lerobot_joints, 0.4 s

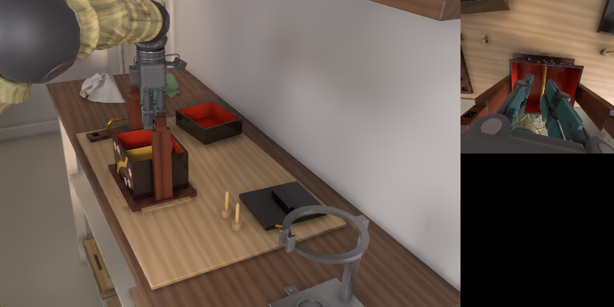R joints 134 21 66 106 -51 -75 70, 619 61 1033, 0 1 -100, 2 -100 -1, 26. Torso joints 477. Base. Camera 523 -967 1517, 23 84 -49, 97 -25 4
{"j1.pos": 134.1, "j2.pos": 20.7, "j3.pos": 65.5, "j4.pos": 105.8, "j5.pos": -51.0, "j6.pos": -75.4, "j7.pos": 69.5, "grip.pos": 23, "t1.pos": 477.0, "forward.pos": 0.0, "left.pos": 0.0, "turn_left.pos": 0.0}

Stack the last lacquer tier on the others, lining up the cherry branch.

{"j1.pos": 133.4, "j2.pos": 8.8, "j3.pos": 61.4, "j4.pos": 93.3, "j5.pos": -46.1, "j6.pos": -72.7, "j7.pos": 91.9, "grip.pos": 27, "t1.pos": 475.7, "forward.pos": -0.1, "left.pos": 0.0, "turn_left.pos": 0.0}
